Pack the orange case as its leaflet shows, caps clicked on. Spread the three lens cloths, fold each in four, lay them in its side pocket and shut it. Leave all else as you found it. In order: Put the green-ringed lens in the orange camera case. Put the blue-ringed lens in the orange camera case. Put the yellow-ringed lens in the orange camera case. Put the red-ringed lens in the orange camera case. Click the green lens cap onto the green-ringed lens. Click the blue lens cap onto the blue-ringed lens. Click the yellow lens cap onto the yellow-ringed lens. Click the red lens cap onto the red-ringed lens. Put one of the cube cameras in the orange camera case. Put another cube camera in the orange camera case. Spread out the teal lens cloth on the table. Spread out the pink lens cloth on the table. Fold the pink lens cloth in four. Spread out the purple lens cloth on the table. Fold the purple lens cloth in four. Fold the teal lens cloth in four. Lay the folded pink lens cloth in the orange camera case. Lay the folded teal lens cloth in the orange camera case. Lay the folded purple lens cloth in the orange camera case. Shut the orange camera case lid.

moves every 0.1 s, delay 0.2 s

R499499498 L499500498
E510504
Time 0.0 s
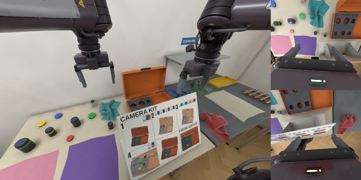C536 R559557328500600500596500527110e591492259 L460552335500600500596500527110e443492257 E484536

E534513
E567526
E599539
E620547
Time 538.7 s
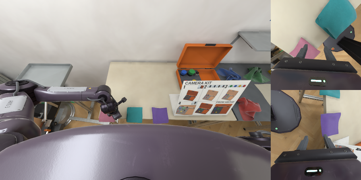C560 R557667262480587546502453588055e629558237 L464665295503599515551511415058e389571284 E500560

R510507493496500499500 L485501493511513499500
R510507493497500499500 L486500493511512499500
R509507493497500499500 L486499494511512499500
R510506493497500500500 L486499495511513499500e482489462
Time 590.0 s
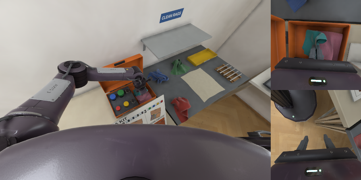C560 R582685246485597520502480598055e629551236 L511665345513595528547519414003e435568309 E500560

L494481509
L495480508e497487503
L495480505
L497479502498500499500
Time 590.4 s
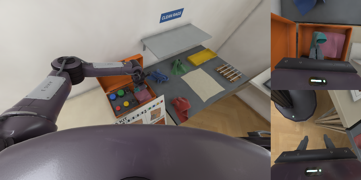C560 R582685246485597520502480598055e629551236 L509656350512595529547520414003e433563310 E500560

L499479499495500497500
L500481498495500497500
L500485497496500497500
L500489497497500498500
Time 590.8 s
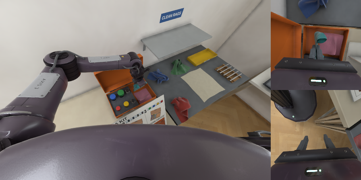C560 R582685246485597520502480598055e629551236 L508647351514596524548515413003e430559310 E500560

L500492497
hold
L499499499
hold
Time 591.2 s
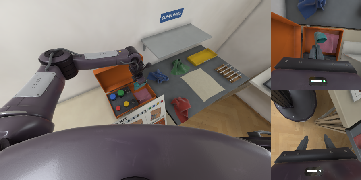C560 R582685246485597520502480598055e629551236 L508643350517596521548510413003e430558310 E500560

hold
hold
hold
hold
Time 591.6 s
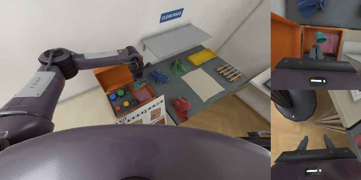C560 R582685246485597520502480598055e629551236 L508643350516596521548511413003e430558310 E500560

hold
hold
hold
hold
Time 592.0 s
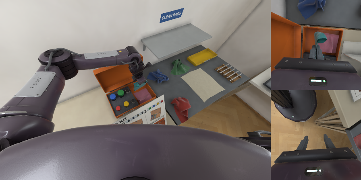C560 R582685246485597520502480598055e629551236 L508643350516596521548511413003e430558310 E500560

hold
hold
L500499497499500499500
L501500495
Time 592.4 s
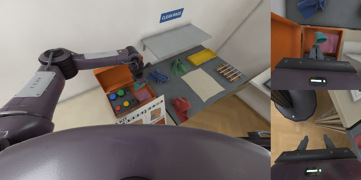C560 R582685246485597520502480598055e629551236 L508643350516596521548511413003e430558310 E500560

L503500491499500499500
L506500487498500499500
L507500484497500499500
L509500482497500498500
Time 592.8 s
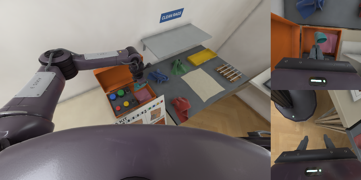C560 R582685246485597520502480598055e629551236 L510644348518597519548508413003e430559310 E500560

L509501481497500498500
L508501481497500498500e503502500
L508502483497500498500e503502500
L507504485497500498500e504504500
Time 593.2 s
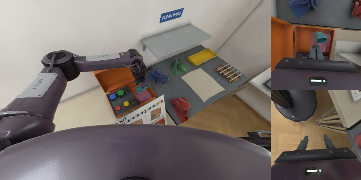C560 R582685246485597520502480598055e629551236 L514644340520597515548503412003e431561310 E500560

L505508488496500497500
L503511492494500497500
L501513496494500497500
L499514499495500497500
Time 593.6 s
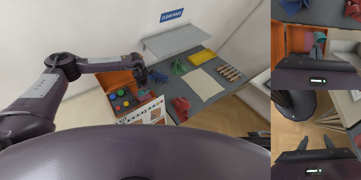C560 R582685246485597520502480598055e629551236 L517647335523597509548496413003e431563310 E500560

L496514503497500498500
L494513507499500499500
L493513510
L492513510500500499500
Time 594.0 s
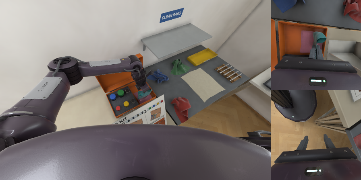C560 R582685246485597520502480598055e629551236 L517653335526596503548489413003e431567309 E500560

L492512510
L492512511
L493512511
L493512511
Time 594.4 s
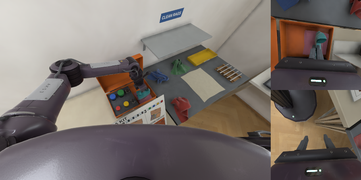C560 R582685246485597520502480598055e629551236 L514659340527596502548488413003e431569308 E500560

L493512511501500501500
L492512511502500501500
L492512512502500501500
L492511512502500501500
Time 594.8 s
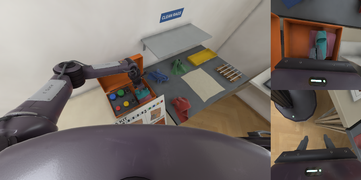C560 R582685246485597520502480598055e629551236 L511665346526596503548489413003e433571308 E500560

L492511512503500501500
L492510512503500501500
L492507512503500502500
L492504511504500502500
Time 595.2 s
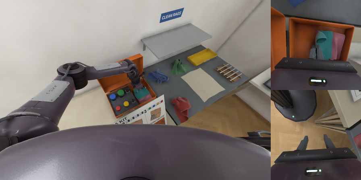C560 R582685246485597520502480598055e629551236 L508671352525597506548493412003e435572307 E500560

L494502508504499502500
L495501505
L497500501501500500500
hold
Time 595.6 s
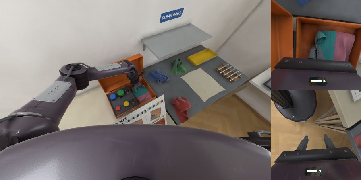C560 R582685246485597520502480598055e629551236 L505673356522597511549499413003e437573307 E500560

L499499499
Le504498501
hold
hold
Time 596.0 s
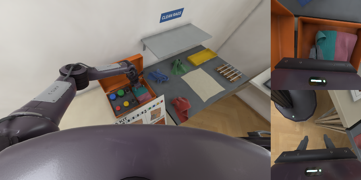C560 R582685246485597520502480598055e629551236 L505673357522597511548499413003e436572307 E500560

L500499499500500500517
hold
hold
L499499498
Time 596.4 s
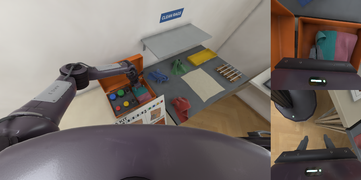C560 R582685246485597520502480598055e629551236 L505673357522597512548500412003e437572307 E500560

hold
L499499500501500500500
L498499501502500501500
L497498501503500502500
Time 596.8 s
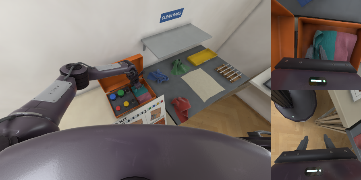C560 R582685246485597520502480598055e629551236 L505673357522597512548500412020e437572307 E500560

L497497503505500503500
L496496504507500504500
L496494504509500505500
L497487502510500505500
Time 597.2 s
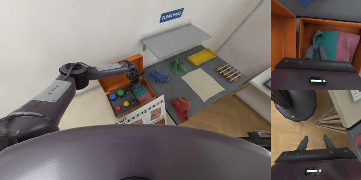C560 R582685246485597520502480598055e629551236 L504672358518597518548507413020e436571308 E500560

L499478498510500505500
L500470491509500505500e495482505
L498464486507500504500
L493462482506500504500
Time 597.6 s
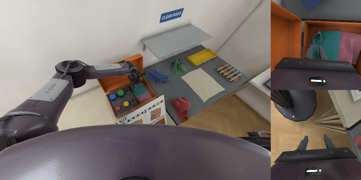C560 R582685246485597520502480598055e629551236 L504665358511594532547523415020e433566309 E500560

L489464480505500503538
L484468480504500502500
L479472479503500502500
L473481479
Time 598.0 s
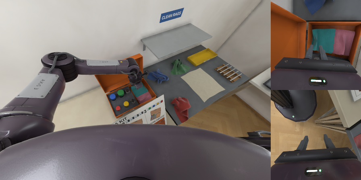C560 R582685246485597520502480598055e629551236 L500649351506591540546533417020e425559310 E500560

L466490479e468491491
L462494480e465490488
L462495480
L462496479
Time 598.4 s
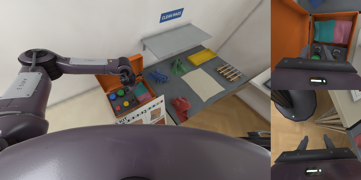C560 R582685246485597520502480598055e629551236 L487642342505591542545536418058e411554305 E500560

L461496479
L461495480
L461495480
L461496480
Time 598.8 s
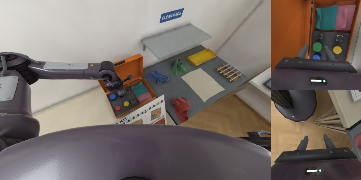C560 R582685246485597520502480598055e630551236 L471640333505591542545535418058e394553295 E500560

L461496481e466493462
L460497483e468492457
L460497484
L462498485
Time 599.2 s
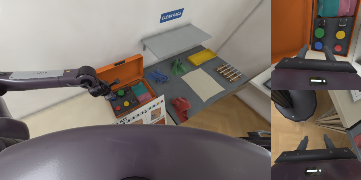C560 R582685246485597520502480598055e630551237 L454638325505591542545535418058e379550278 E500560

L464498486
L469498488
L473498491499500500500
L479499493
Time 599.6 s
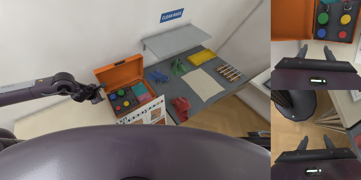C560 R583685246485597520502480598055e630551237 L437637319505591542545535418058e369549255 E500560

L484499495
L489500495
L493499496
L497499498
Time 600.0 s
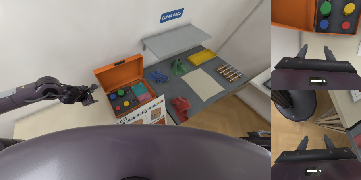C560 R583685246485597520502480598055e630551237 L429637316505591541545534418058e368548245 E500560

hold
hold
hold
B499500501
